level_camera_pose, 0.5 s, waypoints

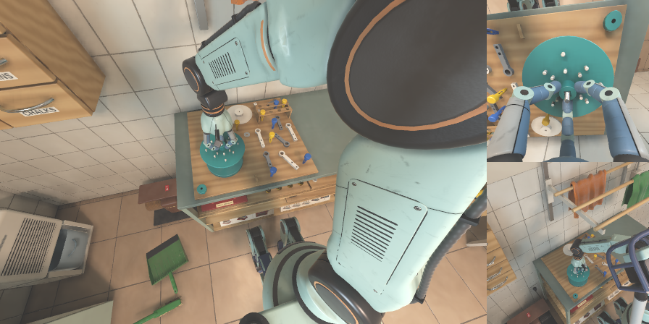R -77 461 338, 2 100 -2, -93 3 37, 25, tips 0 -21 147, 17 10 147, -18 10 146. Base. Camera 596, 0 87 50, 100 0 0
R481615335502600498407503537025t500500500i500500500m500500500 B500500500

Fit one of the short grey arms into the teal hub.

R481607335502600498407503537038t500493499i506503499m495503500
